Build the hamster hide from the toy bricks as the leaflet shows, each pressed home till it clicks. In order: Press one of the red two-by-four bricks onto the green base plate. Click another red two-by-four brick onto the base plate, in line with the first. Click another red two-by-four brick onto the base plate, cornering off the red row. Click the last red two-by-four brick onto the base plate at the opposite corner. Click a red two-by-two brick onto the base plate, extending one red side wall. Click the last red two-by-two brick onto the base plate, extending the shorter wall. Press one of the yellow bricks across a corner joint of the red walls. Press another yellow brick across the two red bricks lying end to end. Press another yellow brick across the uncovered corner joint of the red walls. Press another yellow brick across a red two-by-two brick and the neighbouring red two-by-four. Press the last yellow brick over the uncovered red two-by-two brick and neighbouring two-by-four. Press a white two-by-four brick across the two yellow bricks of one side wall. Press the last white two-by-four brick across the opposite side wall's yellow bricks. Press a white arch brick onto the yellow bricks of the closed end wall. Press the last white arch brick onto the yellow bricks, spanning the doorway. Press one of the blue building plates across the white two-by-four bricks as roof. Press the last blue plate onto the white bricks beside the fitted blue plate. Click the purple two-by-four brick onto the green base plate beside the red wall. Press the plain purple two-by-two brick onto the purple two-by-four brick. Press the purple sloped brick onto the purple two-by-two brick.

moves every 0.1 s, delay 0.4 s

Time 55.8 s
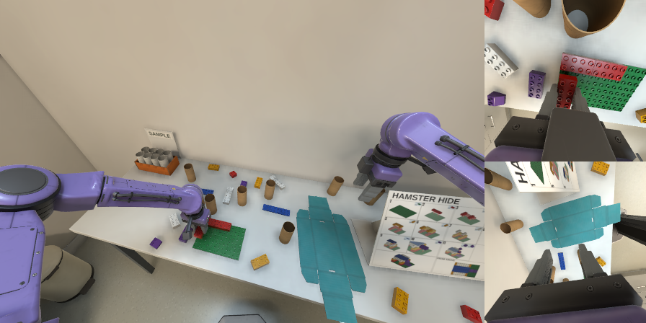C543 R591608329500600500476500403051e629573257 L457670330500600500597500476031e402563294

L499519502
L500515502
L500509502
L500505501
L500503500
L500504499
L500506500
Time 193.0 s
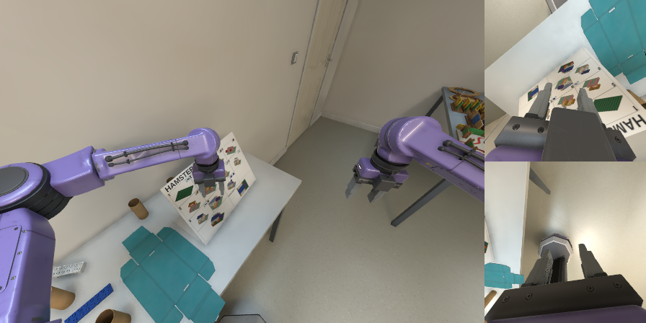C543 R586607323500600500597500477051e630569253 L474624340500600500401500486052e404563295

B522499482
R498499498 L498499497 B510499493
R498498497
hold
L499499499
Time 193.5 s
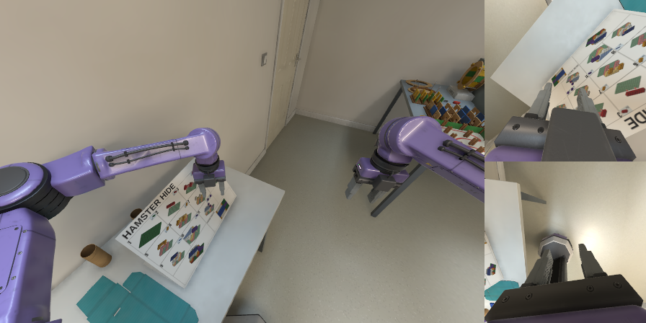C543 R586607323500600500597500477051e630569253 L474624340500600499401500486052e404563294

hold
hold
hold
hold
hold
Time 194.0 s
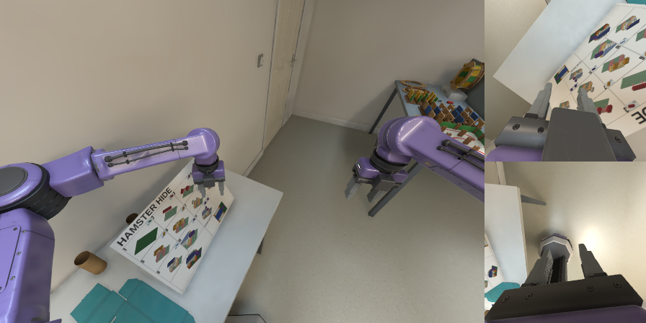C543 R586607323500600500597500477051e630569255 L474623340500600500401500486052e404563296

L498495502500498500532 B500500500
L497491507500496500500
L493482516500490500500
L488475524500484500500
L481470534500477500500
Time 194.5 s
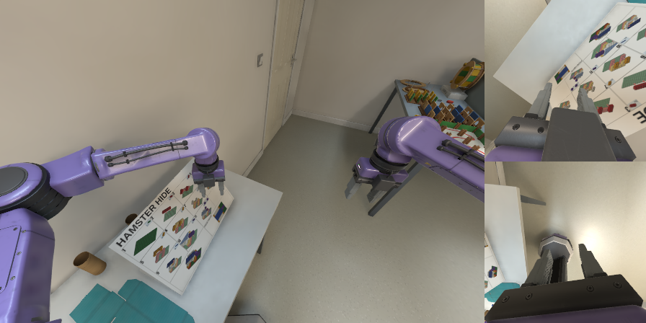C543 R586607323500600500597500477051e630569254 L474623340500600500401500486052e403563295

L476471540500472500500
L470476544500468500500e510492502
L467482544501465500500
L462489539501464500500
L459494533501464500500
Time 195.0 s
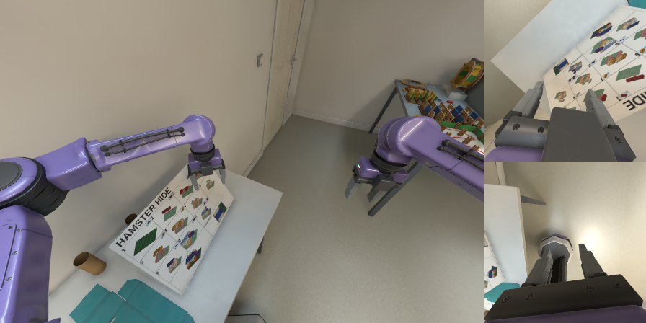C543 R586607323500600500597500477051e630569254 L470616348500600500405500470084e405559295

L456496524501464500500
L455498516500464500500
L454499509500464501500e486499492
L453501505500464501500
L453504501500465501500
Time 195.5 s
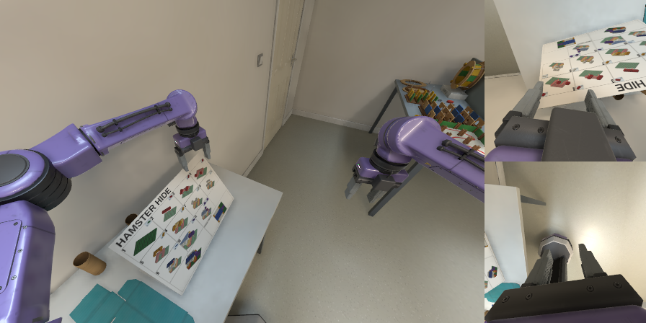C543 R586607323500600500597500477051e630569254 L456609365501600500431500428084e409556295

L454509499500466500500
L457519497500468500500
L461529497500470500500
L465542496500473500500
L469551495500476500500e482519494
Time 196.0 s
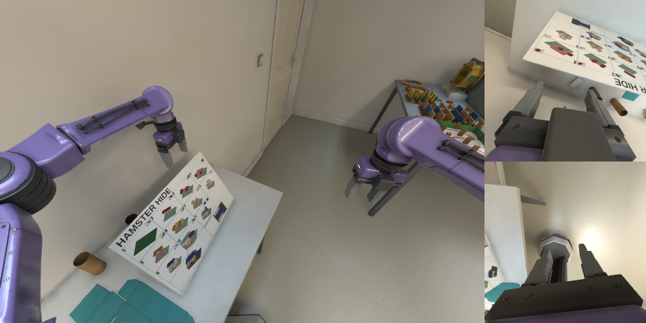C543 R586607323500600500597500477051e630569254 L436608370500600500477500403084e403555292

L473558492500479501500e482523494
L476561489500481501500
L478562486500482500500
L479563484500482500500
L480563483500482500500
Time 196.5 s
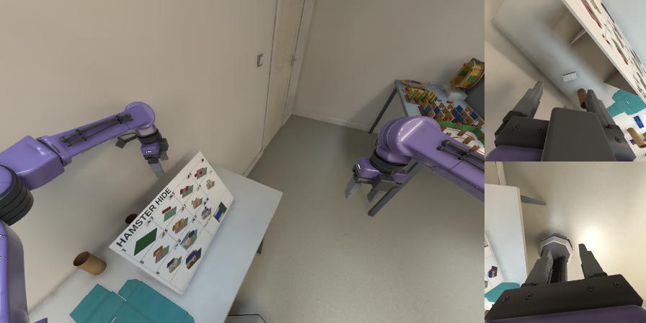C543 R586607323500600500597500477051e630569254 L420622368500600500521500402084e395558289

L481562483500483500500e490523496
L483558485500485500500
L486551487501487500500
L490539490501491500500
L494526493500494500500
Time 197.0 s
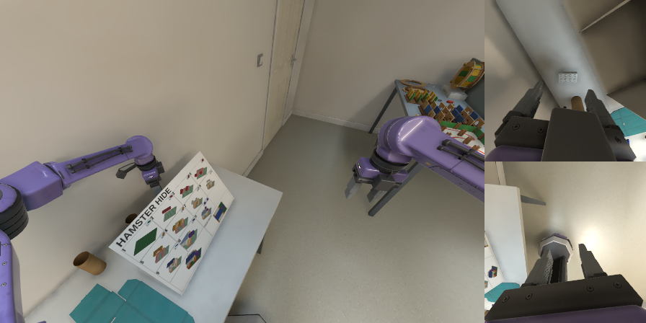C543 R586607323500600500597500477051e630569254 L410648363500600500547500412084e389567286

L498513497
L499505499500499500500
L500501500
hold
hold
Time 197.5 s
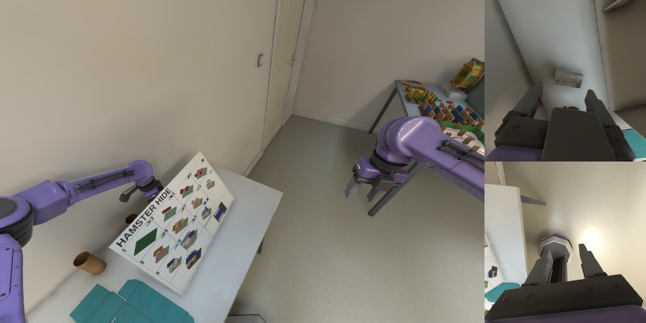C543 R586607323500600500597500477051e630569254 L405669358500600500562500421084e387575285

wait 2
L503504500
L506509501500501500500
L508517501
L508521502500502500500
L506521501
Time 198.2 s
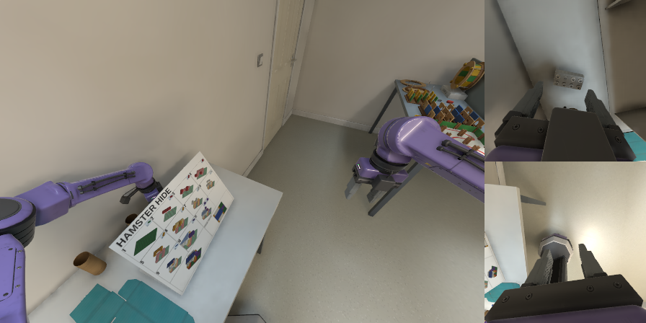C543 R586607323500600500597500477051e630569254 L405670358500600500563500422084e388575286

L503517501
L501510500
hold
hold
hold
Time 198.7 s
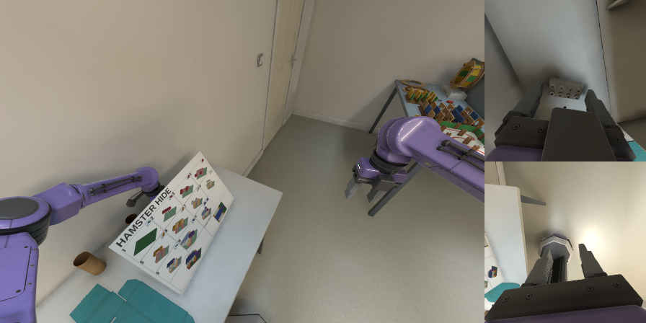C543 R586607323500600500597500477051e630569254 L407677358500600500561500421084e390578288

L500499500500500500469
hold
hold
hold
hold
L499495498
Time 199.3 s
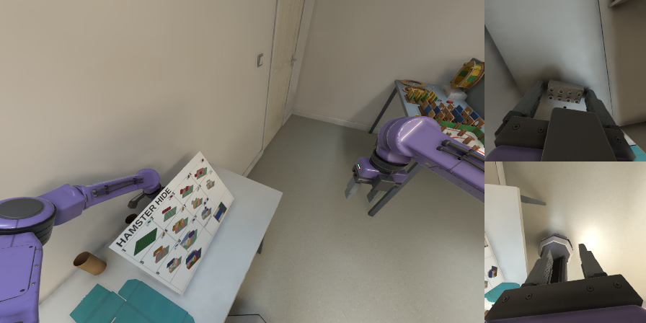C543 R586607323500600500597500477051e630569254 L407679358500600500561500421079e391580289

L499488496500501500500e492495493
L497476491500503500500
L495465485500506500500
L492454478500508500500
L491449470500510500500
L490449464499513500500e468481456
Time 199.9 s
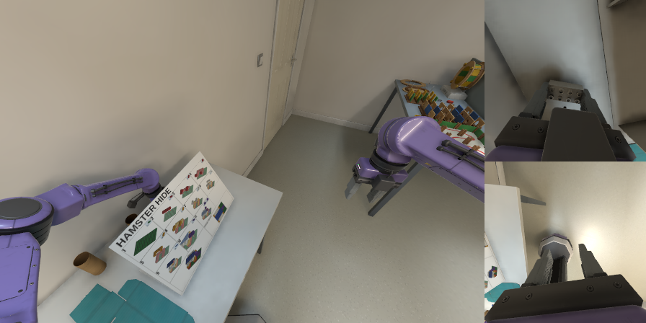C543 R586607323500600500597500477051e630569254 L407677358500600500561500421063e390579288

L489453458499515500500
L488462451499518500500
L487472446499519500500
L487483440499521500500
L487490436499523500500
